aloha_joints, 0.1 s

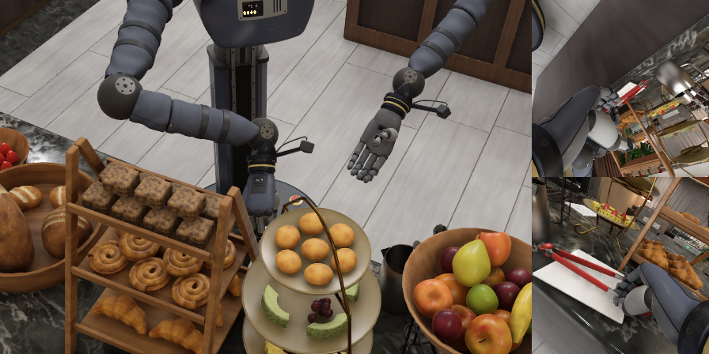R joints 74 30 -107 104 -163 83 -54, 583 -117 68, 33 8 -94, 83 -49 25, 0, tips 14 38 124, 21 53 126, 4 51 124, -12 49 121, -27 49 109. L joints 81 62 -112 119 -5 -11 -95, 538 119 188, 67 -72 19, -7 19 98, 80, tips 15 0 124, 21 -95 125, 4 -95 125, -13 -95 121, -28 -95 107. Torso joints 782. Camera 1524 -438 1249, -67 22 -71, 30 95 1
[1.416, 1.079, -1.958, 2.070, -0.084, -0.190, -1.653, 0.83, 0.015, 0.000, 0.124, 0.021, -0.095, 0.125, 0.004, -0.095, 0.125, -0.013, -0.095, 0.121, -0.028, -0.095, 0.107, 1.295, 0.527, -1.866, 1.809, -2.854, 1.443, -0.936, 0.00, 0.014, 0.038, 0.124, 0.021, 0.053, 0.126, 0.004, 0.051, 0.124, -0.012, 0.049, 0.121, -0.027, 0.049, 0.109, 0.782]

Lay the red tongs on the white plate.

[1.416, 1.078, -1.958, 2.070, -0.084, -0.191, -1.653, 0.84, 0.015, 0.000, 0.124, 0.021, -0.095, 0.125, 0.004, -0.094, 0.125, -0.013, -0.095, 0.122, -0.028, -0.095, 0.107, 1.294, 0.528, -1.866, 1.810, -2.855, 1.443, -0.936, 0.00, 0.013, 0.043, 0.123, 0.021, 0.050, 0.125, 0.004, 0.050, 0.124, -0.012, 0.048, 0.121, -0.027, 0.049, 0.109, 0.782]
